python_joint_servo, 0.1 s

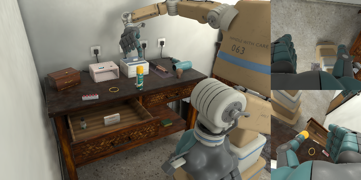R joints -21 96 66 -28 92 112, 335 -589 432, 19 75 -64, 79 26 55, 83, tips 0 -56 181, 43 53 184, 14 53 184, -14 53 184, -43 53 184. L joints 54 16 64 18 -116 100, 654 241 333, 0 0 -100, 0 -100 0, 156, tips 0 97 180, 43 -93 183, 14 -93 183, -14 -93 183, -43 -93 183. Torso joints 528. Camera 935 413 783, -45 -75 -48, -86 51 0
right.servo_j([-0.359, 1.669, 1.158, -0.480, 1.600, 1.948])
right.gripper.move(0.083)
right.move_thumb(0.000, -0.056, 0.181)
right.move_index(0.043, 0.053, 0.184)
right.move_middle(0.014, 0.053, 0.184)
right.move_ring(-0.014, 0.053, 0.184)
right.move_little(-0.043, 0.053, 0.184)
left.servo_j([0.947, 0.277, 1.115, 0.321, -2.018, 1.738])
left.gripper.move(0.156)
left.move_thumb(0.000, 0.097, 0.180)
left.move_index(0.043, -0.093, 0.183)
left.move_middle(0.014, -0.093, 0.183)
left.move_ring(-0.014, -0.093, 0.183)
left.move_little(-0.043, -0.093, 0.183)
torso.move(0.528)

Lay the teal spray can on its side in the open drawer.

right.servo_j([-0.494, 1.679, 1.146, -0.320, 1.565, 1.943])
right.gripper.move(0.084)
left.servo_j([0.947, 0.277, 1.115, 0.319, -2.017, 1.738])
